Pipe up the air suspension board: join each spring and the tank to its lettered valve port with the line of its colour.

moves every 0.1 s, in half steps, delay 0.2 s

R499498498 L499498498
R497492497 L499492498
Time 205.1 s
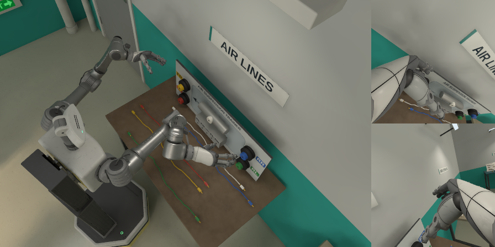C560 R543790382574550545564468430104t509490633i525612635m507613635r489613631e486828439 L462810519576532443449473418104t509510633i525388635m507387635r489387631e355855524

R497480497e497488503 L497480497e502484499
R496464498e495474504 L496464498e502468499
R496452498e497462503 L496450498e503456500
R497450497e497460503 L497450497e504454502
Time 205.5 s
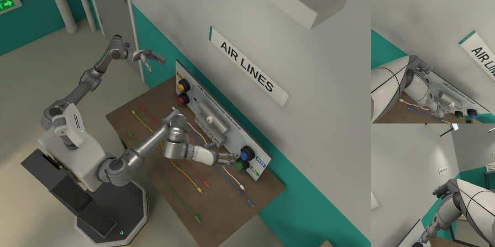C560 R543784382574550544564468430104t509490633i525612635m507613635r489613631e486824439 L462804519576532442449473418104t509510633i525388635m507387635r489387631e356851524

R499454498e497464503 L499454498e503458500
R499460498e495470504 L499460498e502462499
R499460498e495470504 L499460498e502462499
R497464500e495474504 L497464497e500466497
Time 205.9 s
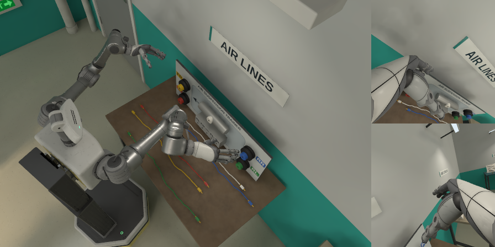C560 R543776382574550544564468430104t509490633i525612635m507613635r489613631e486814439 L462796519575532443449473418104t509510633i525388635m507387635r489387631e356841524

R496478498e493486504 L497476497e499478496
hold
R499498498
hold
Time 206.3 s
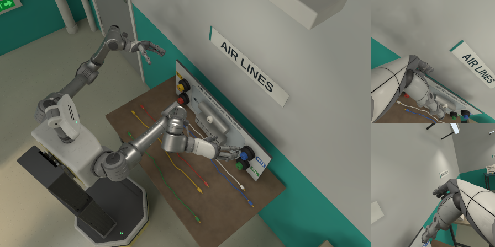C560 R543771382574550545564468430104t509490633i525612635m507613635r489613631e486809439 L462791519576532443449473418104t509510633i525388635m507387635r489387631e355836524

hold
hold
B499496496
B494486486
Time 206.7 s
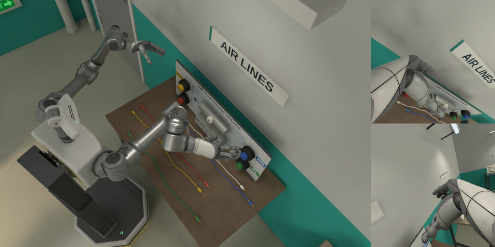C560 R543771382574550545564468430104t509490633i525612635m507613635r489613631e486809439 L462791519575532443449473418104t509510633i525388635m507387635r489387631e356836524

B488473472
B483461460
L511494478 B479452451
B476448447
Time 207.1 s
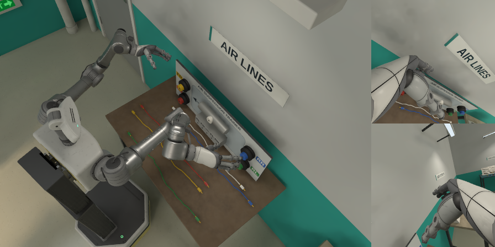C560 R547770360577550538558468425104t509490633i525612635m507613635r489613631e496809419 L476791502571531437443473423104t509510633i525388635m507387635r489387631e372836514

B477450449
B481456455
B486467466
B491480479
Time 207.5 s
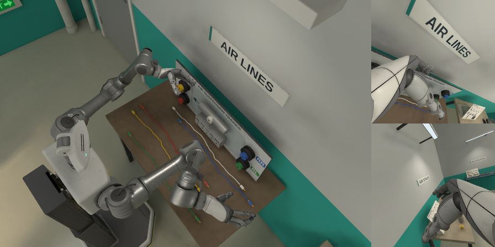C560 R553771308582550527546469417104t509490633i525612635m507613635r489613631e510809378 L505791459560532427432474432104t509510633i525388635m507387635r489387631e402836490

hold
hold
hold
hold
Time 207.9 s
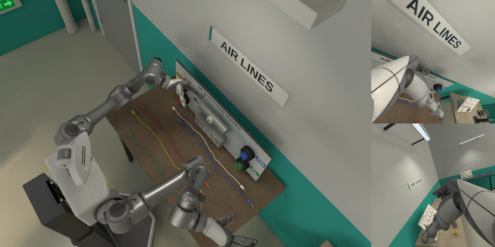C560 R552771298583550524543468416104t509490633i525612635m507613635r489613631e512809369 L510791452558531425429473434104t509510633i525388635m507387635r489387631e408836484

hold
hold
hold
hold
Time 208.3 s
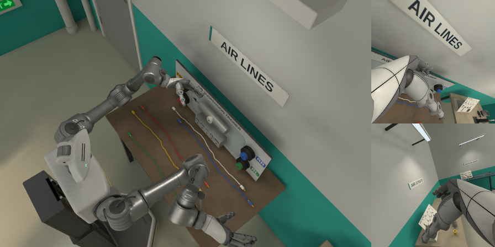C560 R553771297583550524543469415104t509490633i525612635m507613635r489613631e512809368 L510791451558532425429473434104t509510633i525388635m507387635r489387631e409836484

hold
hold
hold
Li498500500m499513500r500505501
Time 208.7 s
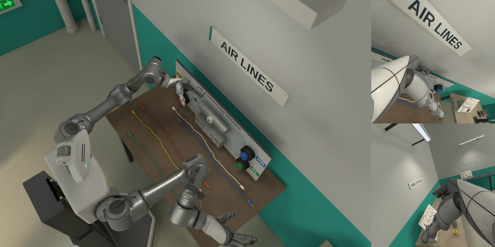C560 R552771298583550524543468416104t509490633i525612635m507613635r489613631e512809368 L510791452558531425429473434104t509510633i525388635m507387635r489387631e409836484

Li495500500m498542489r499529498
Li493500500m499560463r499563474
Li494500500m501549448r501562447
Li496500500m502523458r505535447
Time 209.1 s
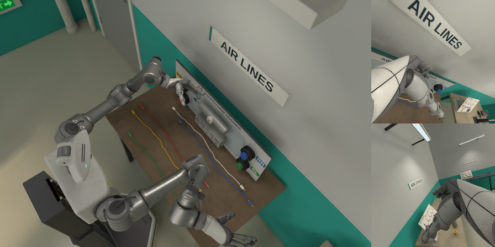C560 R552771298583550524543468416104t509490633i525612635m507613635r489613631e512809368 L510791451558532425429473434085t509510633i520388635m505430623r484421628e409836484

Lm501505480r503509469
Lm501501494r499502491
Lr500500494
Lm500500499
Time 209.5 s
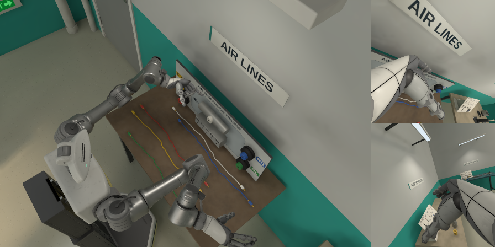C560 R552771298583550524543468416104t509490633i525612635m507613635r489613631e512809368 L510791451558532425429473434073t509510633i516389635m507453581r490457576e409836484

Ri498500500m499486499r500495501 Lr500499497
Ri495500500m498458489r499471498
Ri493500500m499440463r499437474
Ri494500499m501452449r501438447
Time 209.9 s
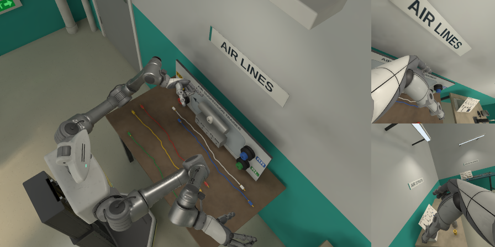C560 R552771298583550524543468416098t509490633i523612635m505595634r488604632e512809368 L510791452558532425429473434073t509510633i516390635m507453580r489457571e409836484

Rm502477458r505465447
Rm501495480
Rm501499494r499499490
Rr500499495
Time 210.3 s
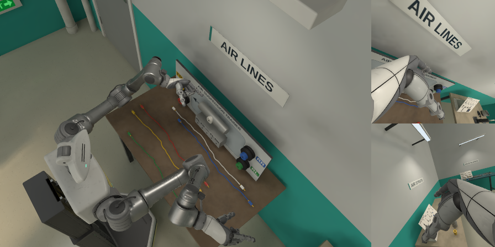C560 R552771298583550524543468416072t509490633i517608636m507547582r489544576e512809368 L510791452558532425429473434073t509510633i516390635m507453580r489457571e409836484

Rm500500499
L499498496496500498500
L503496487490498498500e497500503
L507494477481498495500e492496506
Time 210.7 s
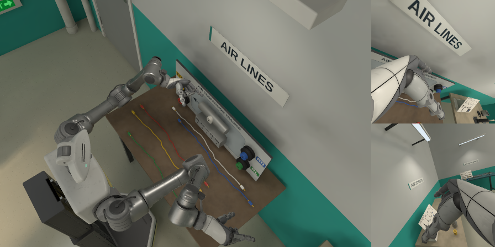C560 R552771298583550524543468416072t509490633i517608636m507547580r489543572e512809368 L510791451558530424429473435073t509510633i516390635m507453580r489457571e409837484

L508494468472498494500e488498507
L507496461461498493500e482500510
L507498455449500495500e475502513
L506502454438500497500e475500513
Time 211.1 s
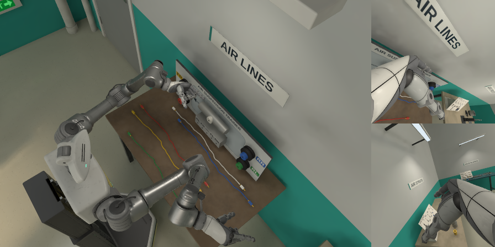C560 R552771298583550524543468416072t509490633i517608636m507547580r489543572e512809368 L512789445560512421429462440073t509510633i516390635m507453580r489457571e405836486

L503506456428502500500e469502515
L500516462417502506500e464504516
L496526473408502511500e463502515
L491536486399502515500e456506515
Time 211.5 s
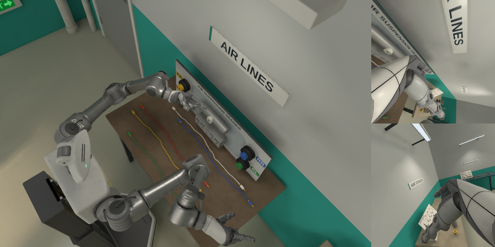C560 R552771298583550524543468416072t509490633i517608636m507547580r489543572e512809368 L514790435560465428430433474073t509510633i516390635m507453580r489457571e398836490

L488546504393500520500e456504515
L488560523388496524500e455504514
L485574538385494527500e452506514
L479586553384490525500
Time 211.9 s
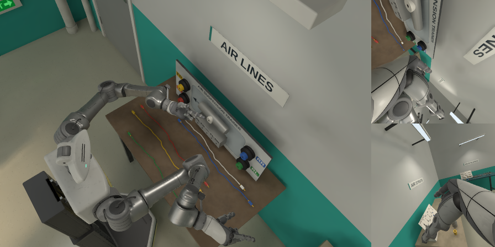C560 R552771298583550524543468416072t509490633i517608636m507547580r489543572e512809368 L513798438568435466440424526073t509510633i516390635m507453580r489457571e388835494

L473596566387486523500e455508508
L467602571393482520500e457516504
L460606574402478516500e458508506
L454604576412474512500e461500506
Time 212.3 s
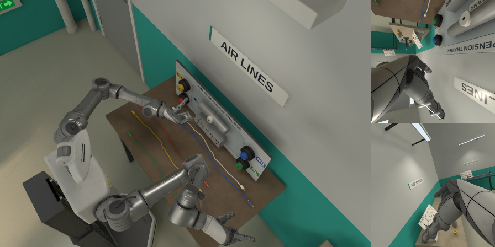C560 R552771298583550524543468416072t509490633i517608636m507547580r489543572e512809368 L507823457580451535445465576073t509510633i516390635m507453580r489457571e378835496

L451598573422474509500e465498505
L449586565434474505500e470498504
L452572552447476502500e477496503
L459556541460480502500e484496503
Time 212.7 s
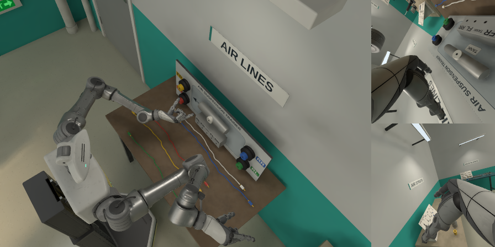C560 R552771298583550524543468416072t509490633i517608636m507547580r489543572e512809368 L496845474572485568432504573073t509510633i516390635m507453580r489457571e369834498

L469538528474484500500e493498501
L481520515487490500500e497500500
L493506504
hold
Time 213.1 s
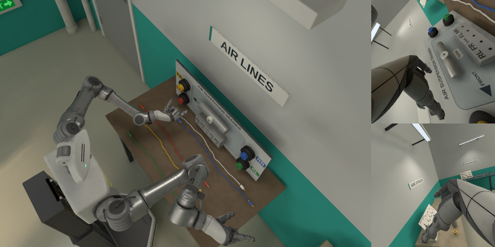C560 R552771298583550524543468416072t509490633i517608636m507547580r489543572e512809368 L490854480565498576425516565073t509510633i516390635m507453580r489457571e366833498

L500496497500500500500
hold
hold
hold
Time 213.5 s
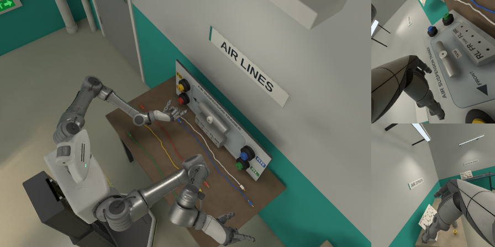C560 R552771298583550524543468416072t509490633i517608636m507547580r489543572e512809368 L491853480565498576425516564073t509510633i516390635m507453580r489457571e366833498

L497496497
L498496494
L497496497
hold
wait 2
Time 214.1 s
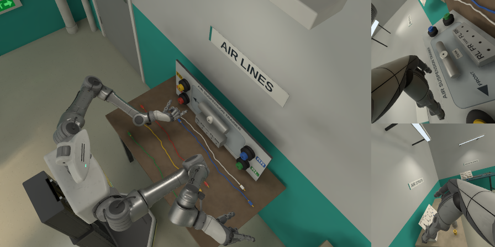C560 R552771298583550524543468416072t509490633i517608636m507547580r489543572e512809368 L490853480565498576425516564073t509510633i516390635m507453580r489457571e366833498

R497490497496502498500t501505501i499500500
R498478494491504495500t501508501i499496500
R496464493482508491500t502511501i500493500
R498454491474512487500t502511500i500491499
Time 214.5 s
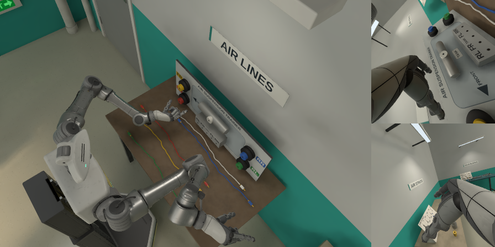C560 R552768297585549519540463416064t510496634i516605636m507547580r489543572e512810368 L490853480565498576425516564073t509510633i516390635m507453580r489457571e366833498

R498446491470514486500t502509499i500491499
R496444495469512484500t502509500i500491500
R495442504469510484500t502509500i500490500
R496442511468510482500t502510500i500489500
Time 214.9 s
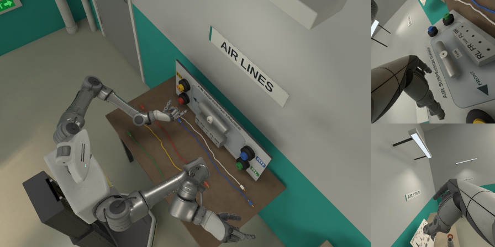C560 R552756296590543500528441424046t512508634i516593635m507547580r489543572e514814365 L490853480565498576425516564073t509510633i516390635m507453580r489457571e366833498

R497444518468510482500t502510500i500489500
R496446524468510482500t502510500i500489500
R495452532466508484500t501508500i500495500
R496454539466506484500t501507500i500495500
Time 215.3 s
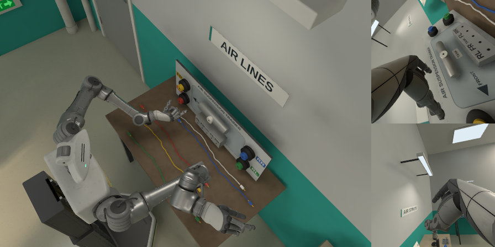C560 R552745299594532486517424437029t513519634i516581636m507547580r489543572e514820363 L490853480565498576425516564073t509510633i516390635m507453580r489457571e366833498

R497458547466504484500t500508499i501487498m500500499r500501498
R498462551465504485500t500497500i500499500m500499500r500501500
R498468558465502485500t500498500i500501500m500500501e498550476
R501474564465500485500t500499501i499505501m500500501r500500501
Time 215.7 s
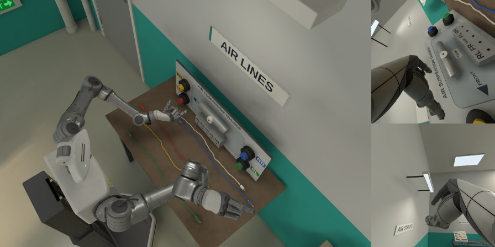C560 R551734311596515475504408462019t514525634i517573635m507547580r489544571e514828360 L490853480565498576425516564073t509510633i516390635m507453580r489457571e366833498

R502482568466498487500
R503488573464498488500
R502494578464496488500
R502502581464496488500
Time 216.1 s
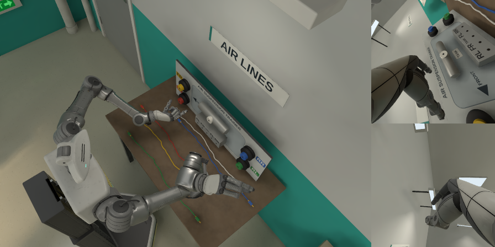C560 R552730327596499473495401487020t514526634i516576636m507547581r489544572e513837355 L490853480565498576425516564073t509510633i516390635m507453580r489457571e366833498

R503512586464494491500
R504520587464492491500
R505528586465492492500
R505536586464492493500
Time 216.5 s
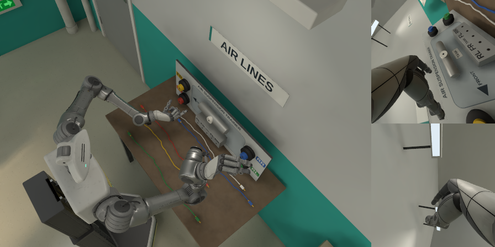C560 R553732344597487478489401511020t514526634i516576636m507547581r489544572e511848349 L490853480565498576425516564073t509510633i516390635m507453580r489457571e366833498

R505544586465490495500e489548452
R504554584466488497500
R503560580466488497500
R502564578466488497500
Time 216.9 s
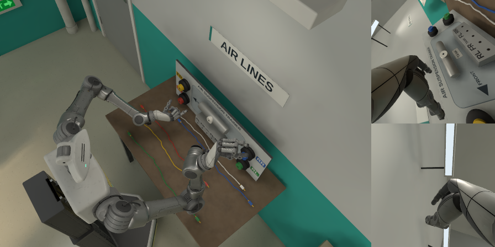C560 R554741364597479489484408535020t514526634i516576636m507547581r489544572e508857341 L490853480565498576425516564073t509510633i516390635m507453580r489457571e366833498

R501570574467488498500
R502576568470488498500
R501580564472486500500
R500584560471486503500
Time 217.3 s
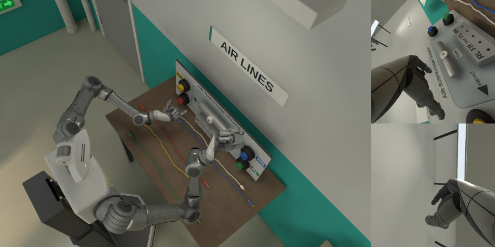C560 R555759383597476503478420556020t514526634i516576636m507547581r489544572e505866331 L490853480565498576425516564073t509510633i516390635m507453580r489457571e366833498

R496586555471488503500
R495588551473488504500
R493592545474486506500
R490594539475486505500
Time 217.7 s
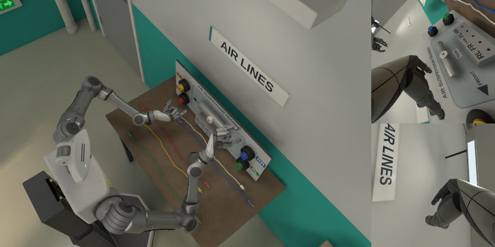C560 R555776395597479515475431568020t514526634i516576636m507547581r489544572e501872321 L490853480565498576425516564073t509510633i516390635m507453580r489457571e366833498

R489594534475486505500
R488594533474486506500
R487596529475486507500
R485598525478488508500
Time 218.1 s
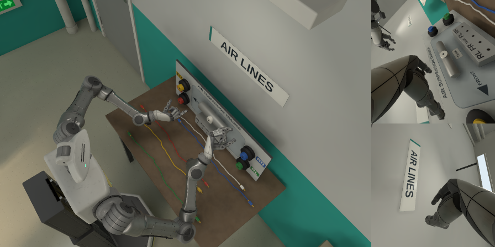C560 R552800405595488529469446578020t514526634i516576636m507547581r489544572e498876309 L490853480565498576425516565073t509510633i516390635m507453580r489457571e366833498

R482598520478488508500
R479600512478486508500
R478600508479486509500
R477598506479488509500
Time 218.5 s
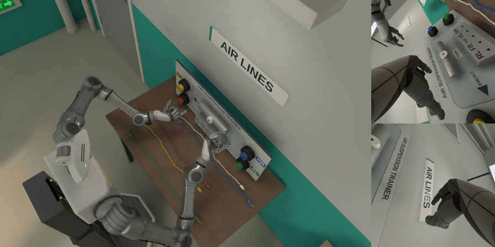C560 R549820409592497538465456583020t514526634i516576636m507547581r489544572e494878299 L490853480565498576425516564073t509510633i516390635m507453580r489457571e366833498

R478596505479488509500
R478586505481488508500 L499498498
R483564504485492507500
R488542502491494505500
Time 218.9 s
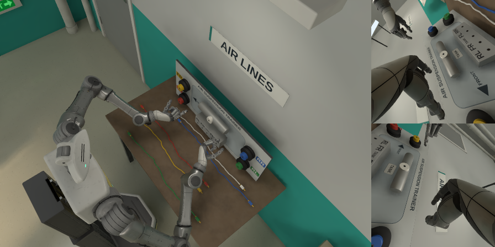C560 R544841411589509545460466585020t514526634i516576636m507547581r489544572e492878290 L490853480565498576425516564073t509510633i516390635m507453580r489457571e366833498

R494520499
hold
R499498498498500501500
hold
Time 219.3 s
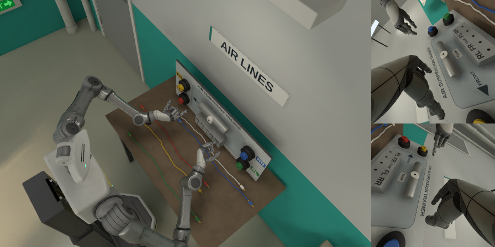C560 R543847411587513547458469585020t514526634i516576636m507547581r489544572e491878287 L490853480565498576425516564073t509510633i516390635m507453580r489457571e366833498

hold
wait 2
R496496498
R496494498
R497496497
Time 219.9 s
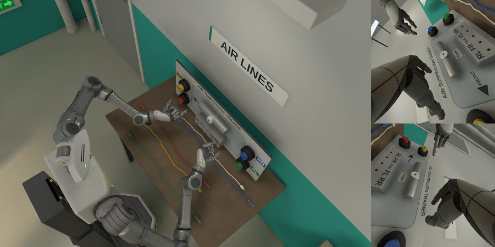C560 R542847411587513547458469586020t514526634i516576636m507547581r489544572e492877287 L490853480565498576425516564073t509510633i516390635m507453580r489457571e366833498

hold
hold
hold
R496504498497502503500 L496504498497498503500t501495501i500503501
R493512495492502506500 L490510498491498508500t501491501i500507501
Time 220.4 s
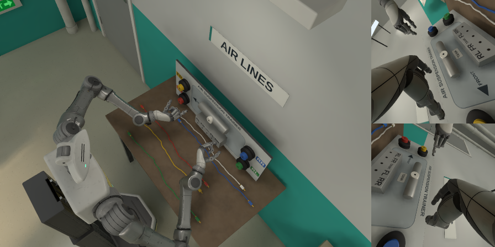C560 R542847411587513547458469586020t514526634i516576636m507547581r489544572e492877287 L490853480565498576425516564073t509510633i516390635m507453580r489457571e366833498

R491522492488504510500e524474488 L486518499486496514500t502489500i500510500
R488534492483506517500e530468489 L482524497482494520500t502490500i500510500
R487540490480506519500 L479528496478492523500t502490500i500509499
R486542489478506521500 L477532498475492526500t502490500i500509500
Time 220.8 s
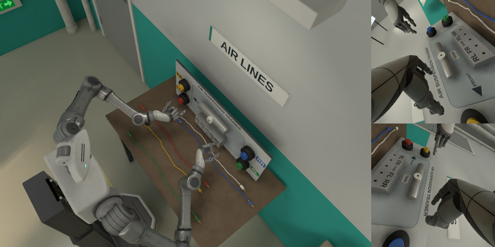C560 R541853410587524543463474589020t514526634i516576636m507547581r489544572e496872285 L488858480562512577422514561056t511498634i516400636m507453580r489457571e365832499

R486544489476506522500 L479532499475492526500t502489500i500510500
R485544491476506522500 L479532499475492526500t502489500i500511500e505474506
R485544491476508522500 L479534499475492526500t502490500i500511500e506468508
R487542490478508521500 L479534499476492525500t502491500i500511500
